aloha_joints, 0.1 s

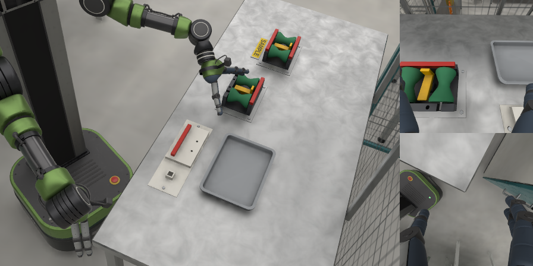R joints 4 33 48 20 -114 30, 596 -222 94, 4 1 -100, 84 -54 3, 126, tips 0 -75 146, 12 74 147, -12 74 147. L joints 39 -9 92 59 -63 32, 513 427 111, 72 33 -61, 37 -93 -7, 126, tips 0 103 127, 12 -102 130, -12 -102 129. Torso joints 816. Base. Camera 1127 -413 1173, -41 47 -78, 67 74 9
[0.680, -0.158, 1.607, 1.028, -1.095, 0.561, 1.00, 0.000, 0.103, 0.127, 0.012, -0.102, 0.130, -0.012, -0.102, 0.129, 0.073, 0.574, 0.833, 0.349, -1.984, 0.531, 1.00, 0.000, -0.075, 0.146, 0.012, 0.074, 0.147, -0.012, 0.074, 0.147, 0.816, 0.000, 0.000, 0.000]

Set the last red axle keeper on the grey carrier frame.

[0.498, -0.260, 1.674, 1.023, -0.931, 0.631, 1.00, 0.000, 0.103, 0.127, 0.012, -0.102, 0.128, -0.012, -0.102, 0.129, 0.073, 0.574, 0.832, 0.350, -1.984, 0.530, 1.00, 0.000, -0.075, 0.146, 0.012, 0.074, 0.147, -0.012, 0.074, 0.147, 0.816, 0.000, 0.000, 0.000]
